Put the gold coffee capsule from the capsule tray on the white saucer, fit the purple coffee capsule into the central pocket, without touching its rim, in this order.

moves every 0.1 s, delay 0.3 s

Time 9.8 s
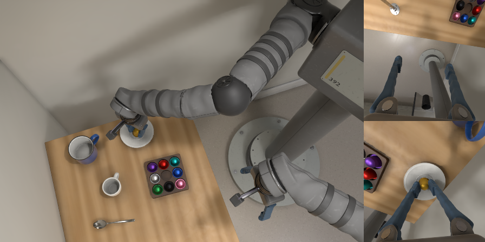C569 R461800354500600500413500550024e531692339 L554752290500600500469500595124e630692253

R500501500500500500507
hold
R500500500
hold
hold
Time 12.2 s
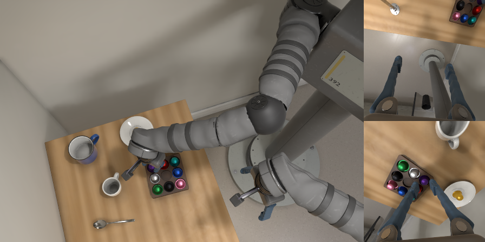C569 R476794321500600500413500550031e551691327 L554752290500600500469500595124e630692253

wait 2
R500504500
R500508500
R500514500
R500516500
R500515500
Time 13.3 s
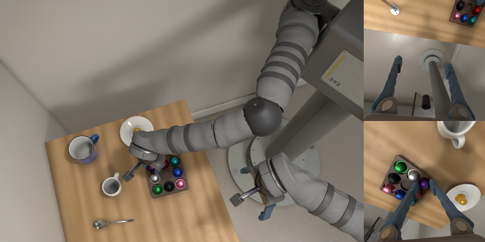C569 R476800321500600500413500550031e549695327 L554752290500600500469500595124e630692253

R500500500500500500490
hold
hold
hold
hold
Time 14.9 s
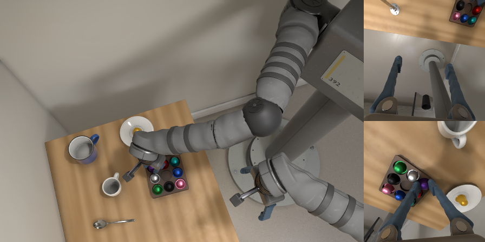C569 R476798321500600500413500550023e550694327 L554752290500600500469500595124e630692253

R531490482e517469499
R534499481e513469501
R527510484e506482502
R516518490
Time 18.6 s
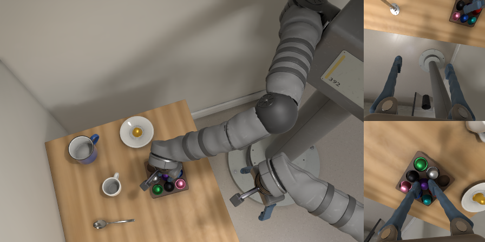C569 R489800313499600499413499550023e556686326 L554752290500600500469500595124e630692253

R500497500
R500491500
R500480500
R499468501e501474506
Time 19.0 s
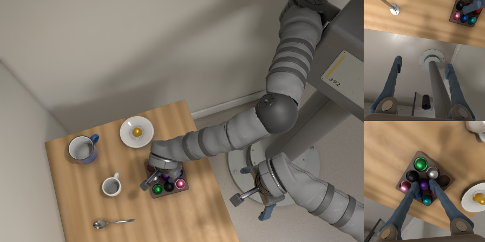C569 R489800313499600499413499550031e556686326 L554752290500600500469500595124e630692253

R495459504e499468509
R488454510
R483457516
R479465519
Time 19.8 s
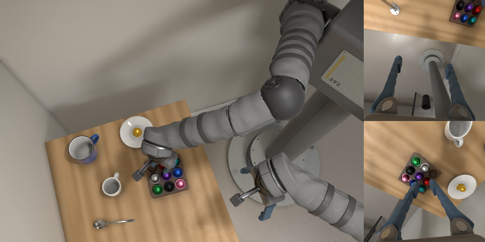C569 R483780319498600499413499550031e554671331 L554752290500600500469500595124e630692253

hold
R500500500
hold
hold
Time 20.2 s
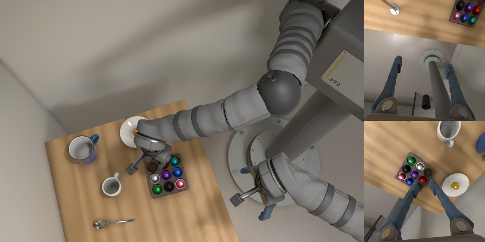C569 R481778320499600499413499550031e553670331 L554752290500600500469500595124e630692253

hold
hold
hold
hold
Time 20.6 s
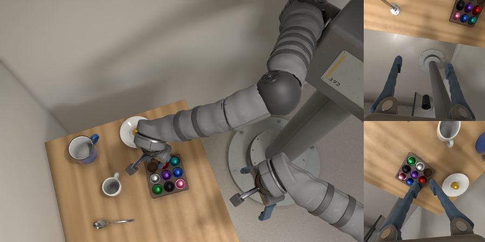C569 R481778320499600499413499550031e553670331 L554752290500600500469500595124e630692253

hold
hold
hold
hold
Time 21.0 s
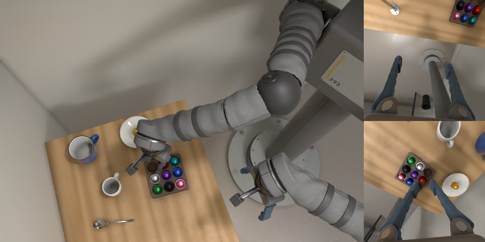C569 R481778320499600499413499550031e553670331 L554752290500600500469500595124e630692253

done
